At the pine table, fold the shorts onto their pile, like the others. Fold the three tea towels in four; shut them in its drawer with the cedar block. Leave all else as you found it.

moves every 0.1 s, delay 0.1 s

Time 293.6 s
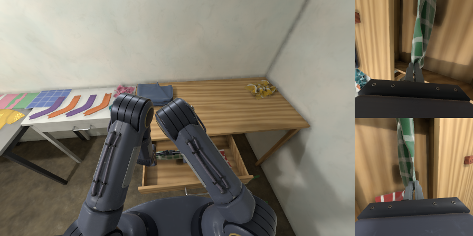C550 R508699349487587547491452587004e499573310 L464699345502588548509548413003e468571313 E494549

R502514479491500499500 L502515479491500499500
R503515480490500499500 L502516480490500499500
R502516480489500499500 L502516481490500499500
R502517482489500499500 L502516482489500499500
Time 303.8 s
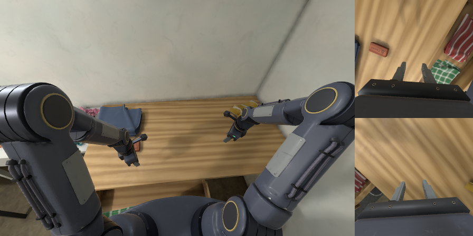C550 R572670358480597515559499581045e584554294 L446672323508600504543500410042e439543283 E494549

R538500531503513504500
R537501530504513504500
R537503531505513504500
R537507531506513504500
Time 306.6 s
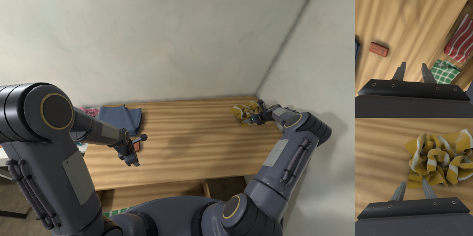C550 R621688399482586547594500535041e603593310 L446672322508600504543500410042e438543283 E494549

R503519491502495501500
R503519494502495501500
R499515498
R497510501501498500500
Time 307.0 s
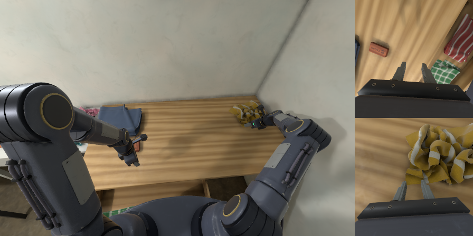C550 R622696397478585548591500541038e606600309 L446672322508600504543500410042e438543283 E494549

R495505503
R495505504
R496505503
R497505501
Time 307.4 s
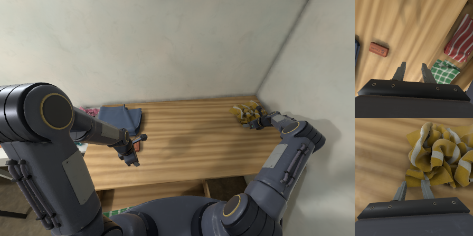C550 R621698399478585548591500542038e605603310 L446672323508600504543500410042e438543283 E494549

R498505499
R499504499
R499503498
hold
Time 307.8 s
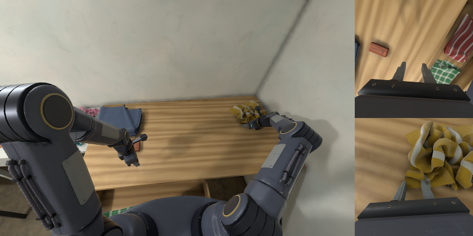C550 R621699400478585548591500542038e605605311 L446672323508600504543500410042e439543283 E494549

R499504497
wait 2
R499504497500500500490
R499503497500500500490
R499503498499501500490
hold
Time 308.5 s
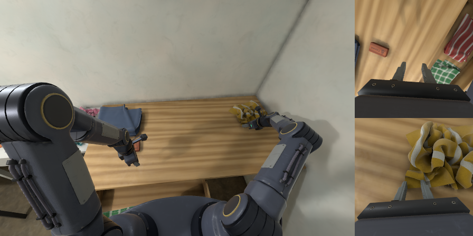C550 R621699400478585549591500541028e605605311 L446672323508600504543500410042e438543283 E494549

R498503497500500500503
hold
R499503497500500500492
hold
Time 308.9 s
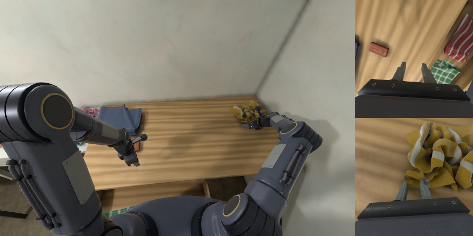C550 R621699400478584549591500541031e605605311 L446672323508600504543500410042e438543283 E494549

hold
hold
hold
hold
R498503497499500500494
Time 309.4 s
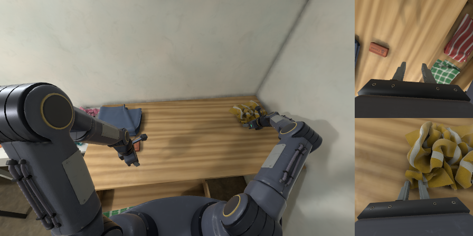C550 R621699401478585549591499541023e605605311 L446672323508600504543500410042e439543283 E494549

hold
hold
hold
R498503496500500500493
hold
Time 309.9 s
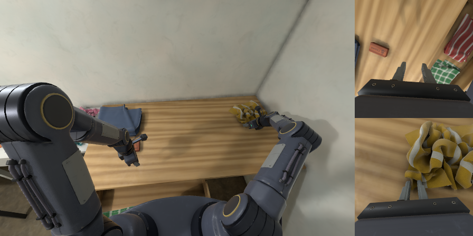C550 R621699401479585548591500541012e605605311 L446672323508600504543500410042e438543283 E494549

hold
hold
R499503497499500501496
hold
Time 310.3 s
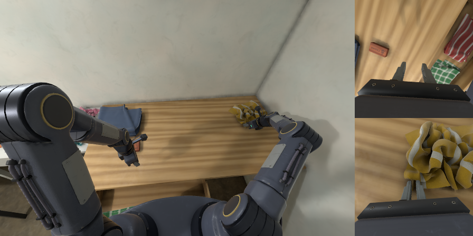C550 R621699400478585549591500541006e605605311 L446672323508600504543500410042e439543283 E494549

R499503497500500500500
hold
hold
R499503497499500500495
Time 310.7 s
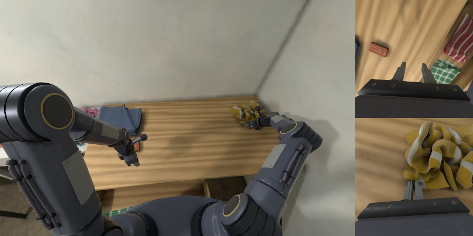C550 R621699400478585549591500541005e605605311 L446672323508600504543500410042e439543283 E494549

hold
hold
R499503497500500500500
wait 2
R497501496
R496499495
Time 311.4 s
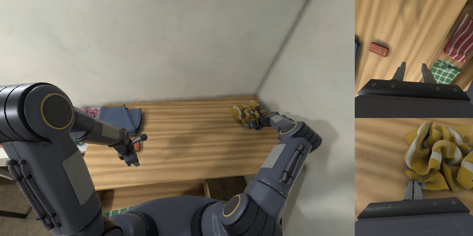C550 R621699400478585548591500541002e605604311 L446672323508600504543500410042e439543283 E494549

R493495493499500499500
R490490491
R486487489498500499500
R484488487498500499500
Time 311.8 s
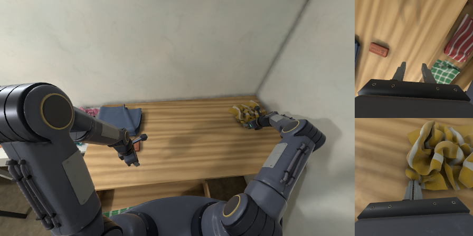C550 R618697398479585548591500541002e604600310 L446672322508600504543500410042e438543282 E494549

R479493485497500499500
R475497482497500499500
R471500481497499499500
R471500481497499499500
